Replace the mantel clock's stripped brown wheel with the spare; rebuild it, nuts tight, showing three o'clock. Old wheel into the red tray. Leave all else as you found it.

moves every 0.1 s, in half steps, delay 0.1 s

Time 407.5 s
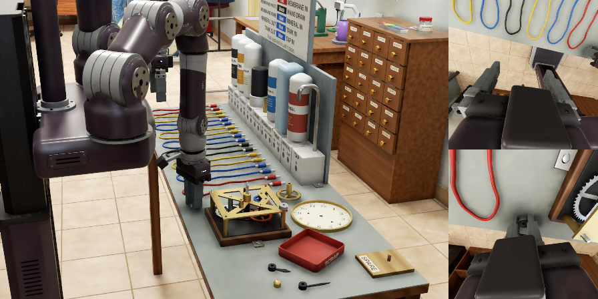C522 R477671586500600500560500420020e474545581 L447616657500600500528500404094e431498628

hold
hold
R499494498
R499476498
R502456496500502500500
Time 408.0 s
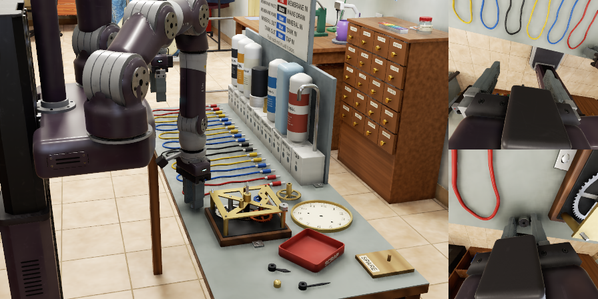C522 R477670586500600500560500420032e474544580 L447616657500600500528500404094e431498628

R511440491500514500500
R518432484500530500500
R526432481500548500500
R531434478498562501500e515440457
R537442472498572501500e518448455
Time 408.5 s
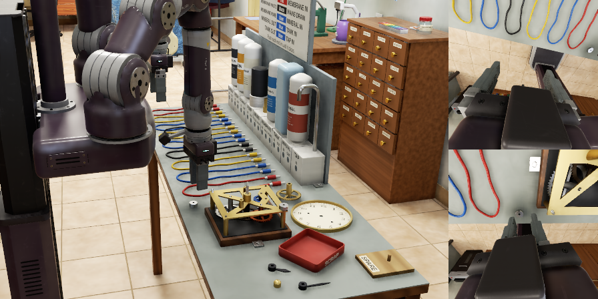C522 R481654583500600501537501407032e476530574 L447616657500600500528500404094e431498628

R545450466498578501500e525456453
R552458462500584500500e530466454
R556468462499588498500e531474456
R558470460497592499500e530478457
R558472460498594501500
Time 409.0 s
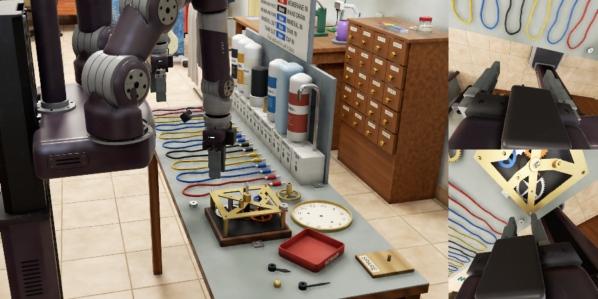C522 R494643575500600501465501406032e482519562 L447616657500600500528500404094e431498628

R561474458500596500500
R562478456499598498500
R562486456499596498500
R563494457499596498500
R563502457499592498500
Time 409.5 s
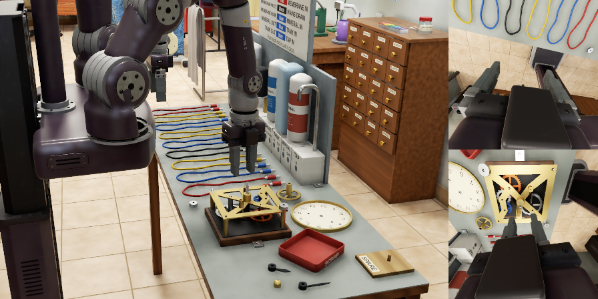C522 R510637564500600501406500466032e490515550 L447616657500600500528500404094e431498628

R563508457499590498500
R561516458500586500500
R559526459500582500500
R553536461499576498500
R548542464499568498500
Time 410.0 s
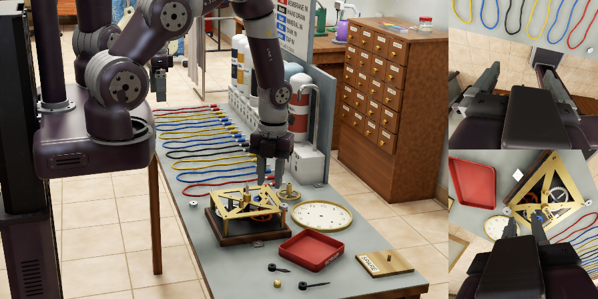C522 R526642554499600501409499541032e500520542 L447616657500600500528500404094e431498628

R536546475499554498500
R522548483499540498500
R511538491499522498500
R502522496499508498468
R499508498
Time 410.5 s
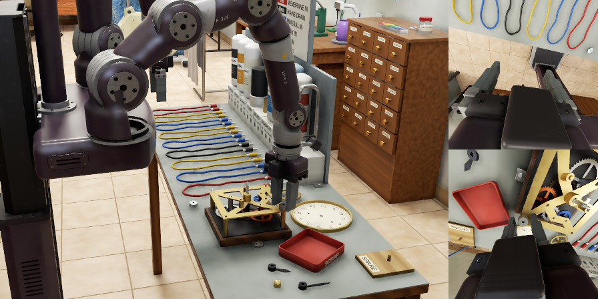C522 R533653549500600500430500572032e508531539 L447616657500600500528500404094e430498628

hold
hold
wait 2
R497504499500452500500
R497502499500406500500
R497502499500384500500
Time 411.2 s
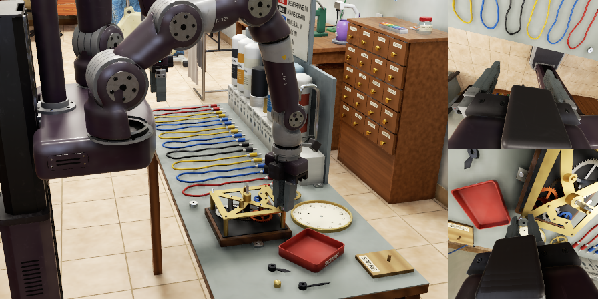C522 R533653549500600500423500563021e509531539 L447616657500600500528500404094e431498628

R497502499501382502500
R499502498501382502500
R499502498500384500500
R499502498500382500500
R499502498500382500500
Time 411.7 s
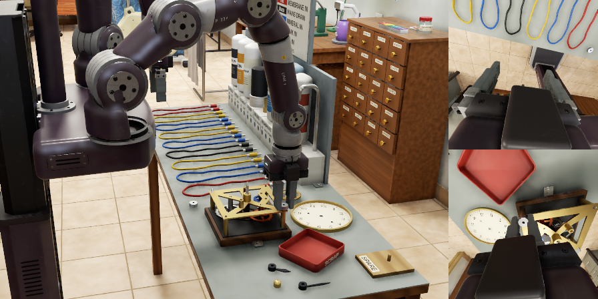C522 R533653549500600500407500464021e509531539 L447616657500600500528500404094e431498628

R499502498501384502500
R499502498500384500500
R499502498500382500500
R499502498500382500500
R499502498500384500500
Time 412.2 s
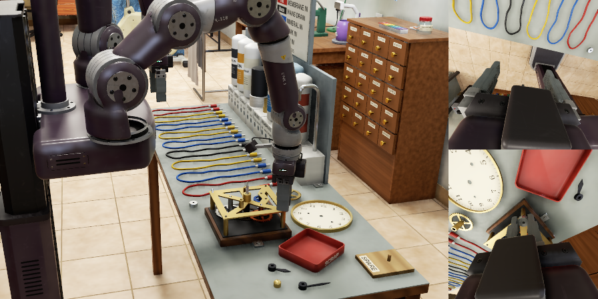C522 R533653549500600500475500403021e508531539 L447616657500600500528500404094e431498628

R499502498500384500500
R499502498500382500500
R499502498500382500500
R497502499500382500500
R497502499500382500500
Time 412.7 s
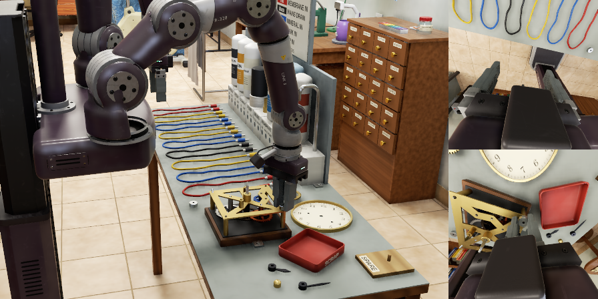C522 R533653549500600500579500439020e508531539 L447616657500600500528500404094e431498628

R497502499500384500500
R497502499500382500500
R497502499500382500500
R497502499500382500500
R497502499500382500500
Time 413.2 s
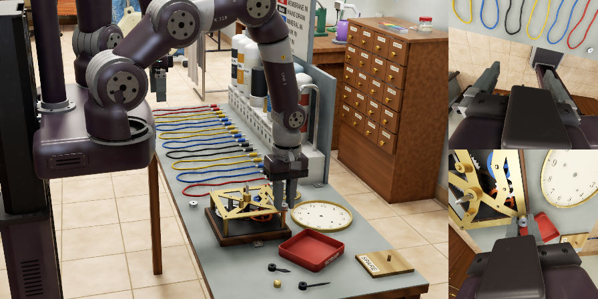C522 R533653549500600500592500539020e508531539 L447616657500600500528500404094e431498628

R497502499500382500500
R497502499500382500500
R497502499500392500500
R497502499500430500500
R497502499500472500500
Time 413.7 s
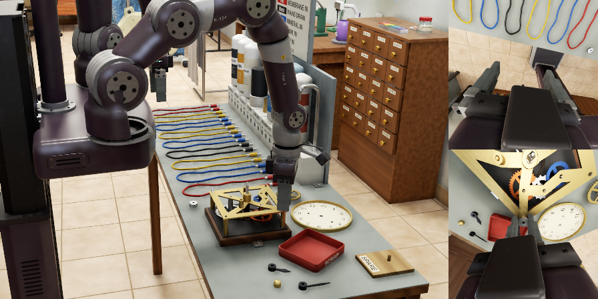C522 R533653549500600500513500599020e508531539 L447616657500600500528500404094e431498628

hold
hold
R497502499500500500514
R497502499500500500508
hold
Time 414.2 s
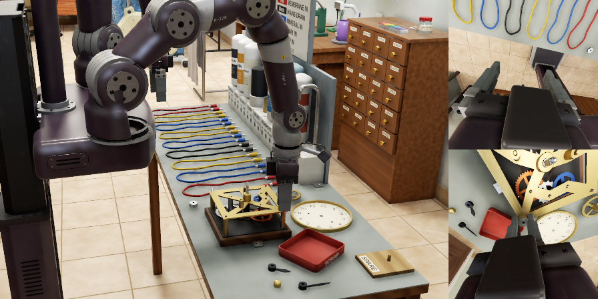C522 R533653549500600500501500600029e508531539 L447616657500600500528500404094e431498628

hold
R499498498500508500500
R499498498500546500500e507498503 Le499500498
R499498498500590500500
R499500498500612500500
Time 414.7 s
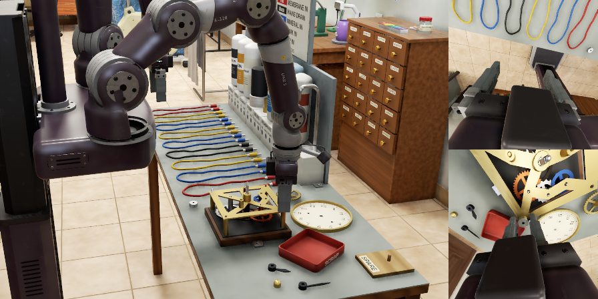C522 R533653549500600500514500599028e508531539 L447616657500600500528500404094e430498628

R499500498500614500500
R499500498500616500500
R499500498500616500500
R497500499500616500500
R497498499500616500500
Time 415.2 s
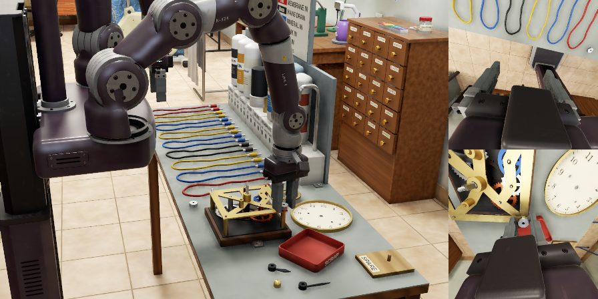C522 R533653549500600500592500538028e509532539 L447616657500600500528500404094e430498628

R499498498500616500500
R499500498500616500500
R499500498500616500500
R497500499500616500500
R497498499500616500500
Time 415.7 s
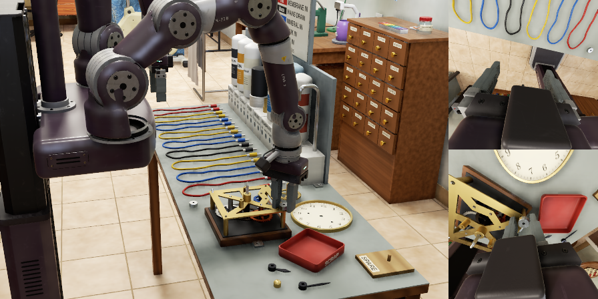C522 R533654549501600500578500438028e509532539 L447616657500600500528500404094e430498628

R499498498500616500500
R499498498500616500500
R499500498500616500500
R499500498500616500500
R499500498502616499500
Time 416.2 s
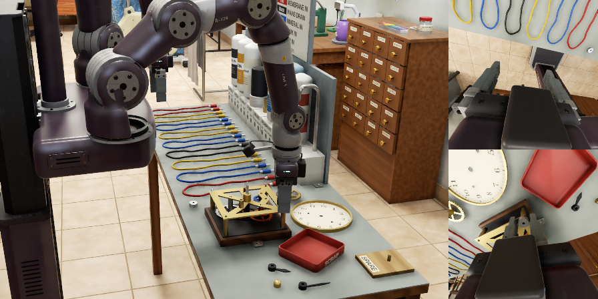C522 R533654549500600500484500401028e509532539 L447616657500600500528500404094e430498628

R499498498502616499500
R499498498500616500500
R499500498500616500500
R497500499500614500500
R497500499500616500500
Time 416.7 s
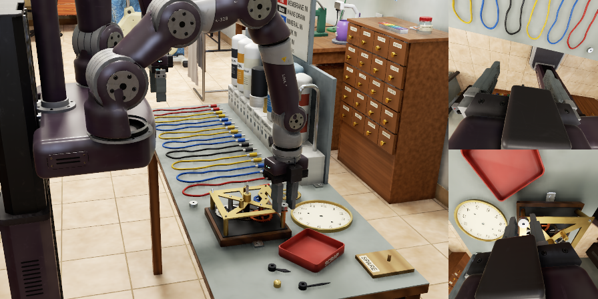C522 R533654549500600500406500465028e509532539 L447616657500600500528500404094e430498628

R500498500500618500500
R499498498500616500500
R499500498499606498472
R499500498499568498500
R497500499500526500500
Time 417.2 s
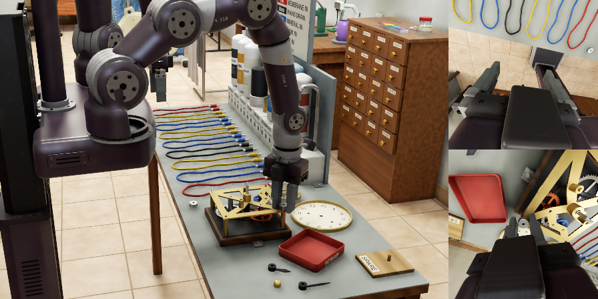C522 R533654549500600500422500563022e509532539 L447616657500600500528500404094e430498628

hold
R497500499500492500500
R497500499500454500500
R497500499500410500500
R497500499500388500500
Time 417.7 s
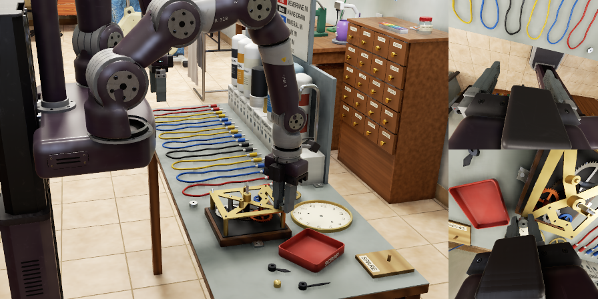C522 R533654549500600500421500562021e508532539 L447616657500600500528500404094e430498628

R497498499500384500500
R499498498500384500500
R499498498500384500500
R499498498501384502500
R499498498501384502500
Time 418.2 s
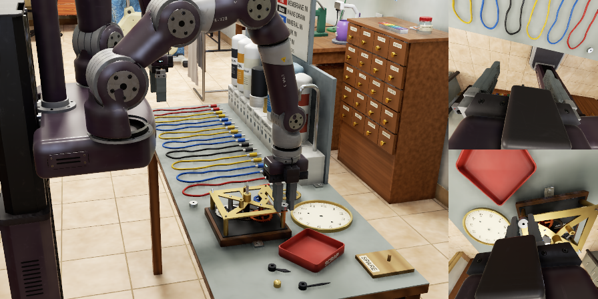C522 R533654549500600500404500473021e508532539 L447616657500600500528500404094e430498628

R499498498500384500500
R499498498500382500500
R499498498500384500500
R499498498500384500500
R499498498500384500500
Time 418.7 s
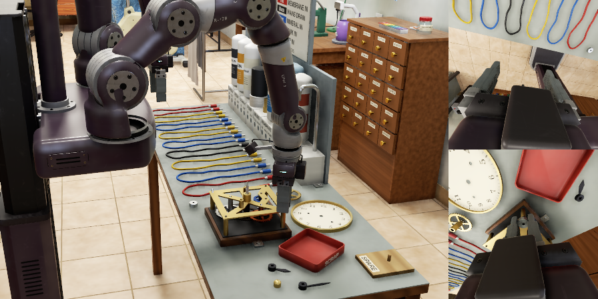C522 R533654549500600500486500401021e508532539 L447616657500600500528500404094e430498628

R499498498500384500500
R497498499500384500500
R497498499500384500500
R497498499500384500500
R497498499501384502500
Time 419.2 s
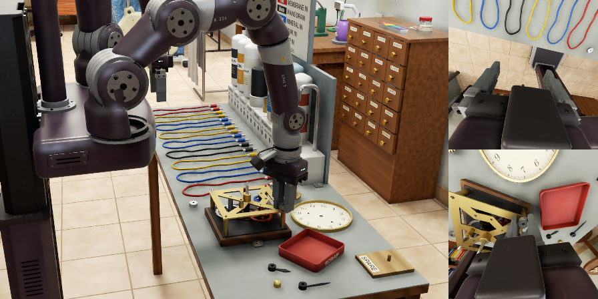C522 R533654549500600500579500439021e508532539 L447616657500600500528500404094e430498628

R497498499501384502500
R497498499500384500500
R499498498500384500500
R499498498500384500500
R499498498500384500500
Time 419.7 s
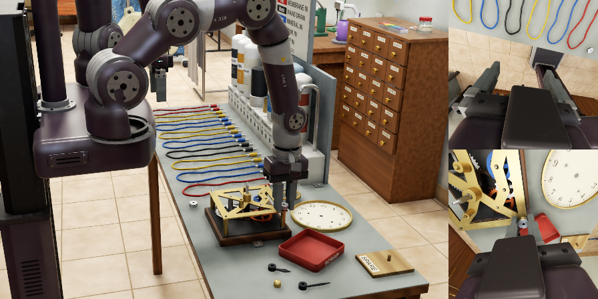C522 R533654549500600500592500539021e508532539 L447616657500600500528500404094e430498628

R497498499500384500500
R497498499500384500500
R497498499500390500500
R497498499500430500500
hold
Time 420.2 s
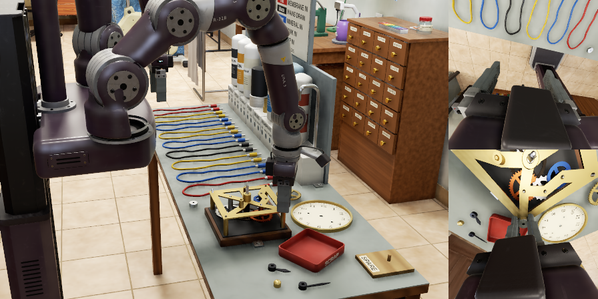C522 R533654549500600500513500599021e508532539 L447616657500600500528500404094e430498628

hold
hold
R497498499500500500515
R497498499500500500508
hold
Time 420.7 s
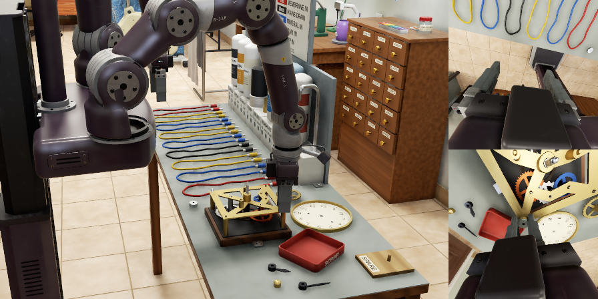C522 R533654549500600500501500600035e508532539 L447616657500600500528500404094e430498628

hold
R501498497500526500500
R501498497500570500500
R499498498500604500500
R497498499500614500500
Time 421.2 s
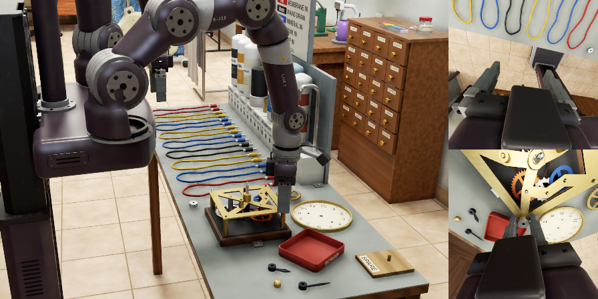C522 R533654549500600500523500597029e508532539 L447616657500600500528500404094e430498628

R497498499500616500500
R499500498500618500500
R499500498500616500500
R499498498500616500500
R499498498499614498500
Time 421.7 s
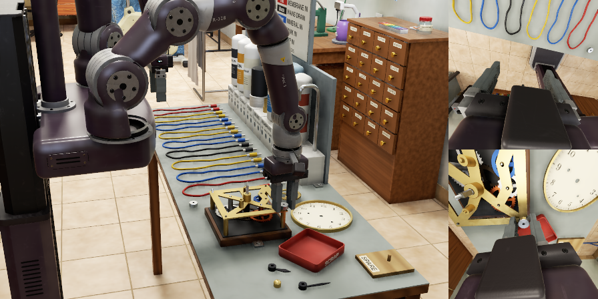C522 R533654549500600500596500527029e508533539 L447616657500600500528500404094e430498628

R499498498500616500500
R497498499500616500500
R499498498500616500500
R499498498500614500500
R499498498500616500500
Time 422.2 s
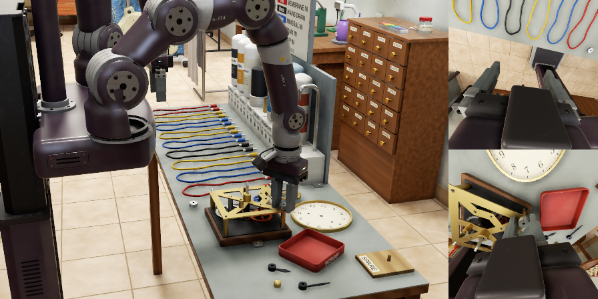C522 R533654549500600500571500430029e508532539 L447616657500600500528500404094e430498628

R499498498500618500500
R498498501500616500500
R498498501500614500500
R499498498500616500500
R499498498500616500500
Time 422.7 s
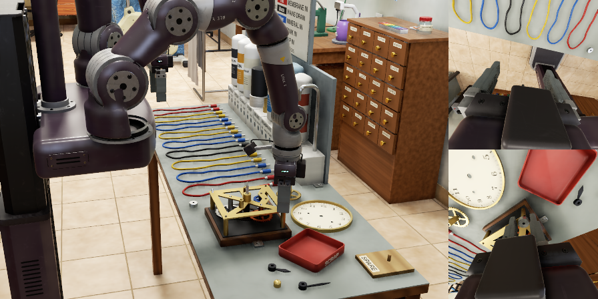C522 R533654549500600500475500403029e507532539 L447616657500600500528500404094e430498628

R499498498500616500500
R499498498499616498500
R499498498499618498500
R497498499502616499500
R499498498502616499500
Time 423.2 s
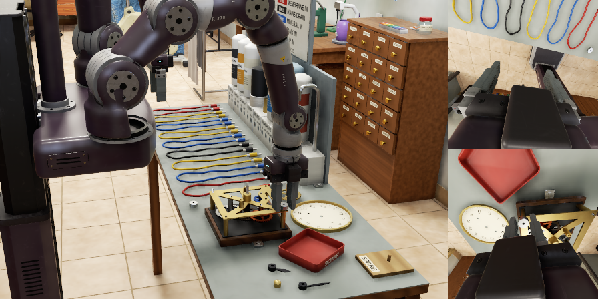C522 R533654549500600500403500475029e507532539 L447616657500600500528500404094e430498628

R499498498500616500500
R499498498500616500500
R499500498500590500472
R499500498500544500500
hold
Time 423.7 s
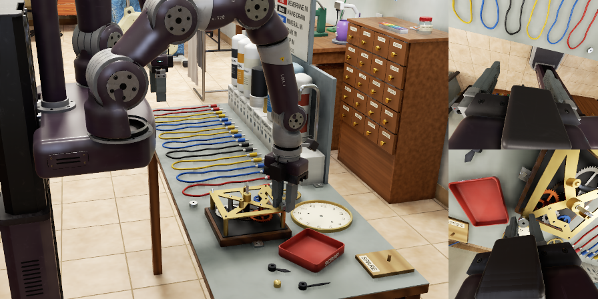C522 R533653549500600500426500568021e507532538 L447616657500600500528500404094e430498628

hold
R497500499500474500500
R497498499500430500500
R497498499500396500500
R497498499500386500500
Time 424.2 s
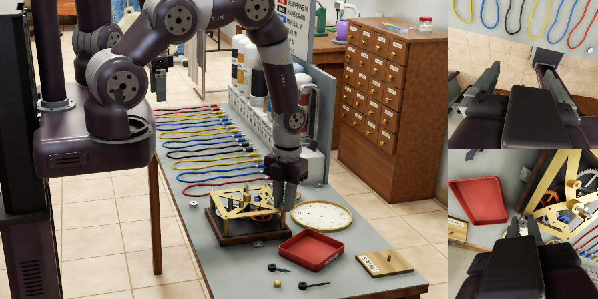C522 R533653549500600500416500554020e507532538 L447616657500600500528500404094e430498628

R499498498500384500500
R499498498500384500500
R499498498500386500500
R499498498500384500500
R499498498500384500500
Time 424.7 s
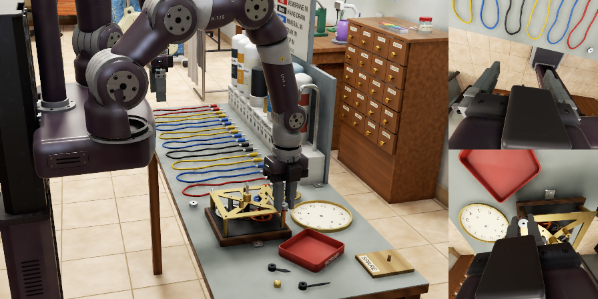C522 R533653549500600500411500454020e507532538 L447616657500600500528500404094e430498628

R499498498500382500500
R499498498500384500500
R499498498500384500500
R499498498500384500500
R499498498500384500500
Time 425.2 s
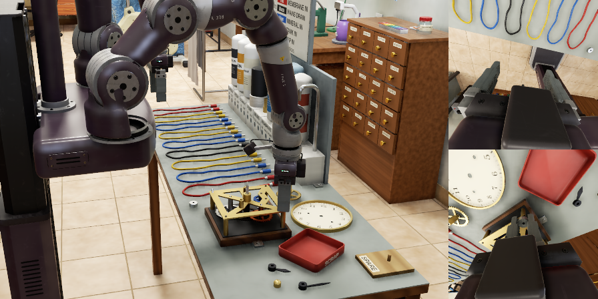C522 R533653549500600500496500400020e507532538 L447616657500600500528500404094e430498628

R499498498501384502500
R497498499501384502500
R497498499500384500500e507498503 Le499500498
R497498499500384500500
R497498499500382500500
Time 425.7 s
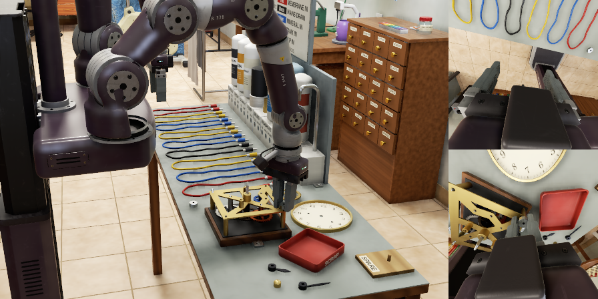C522 R533653549500600500585500448020e507532539 L447616657500600500528500404094e430498627

R497498499500384500500
R497498499500384500500
R497498499500384500500
R497498499501384502500
R497498499501384502500
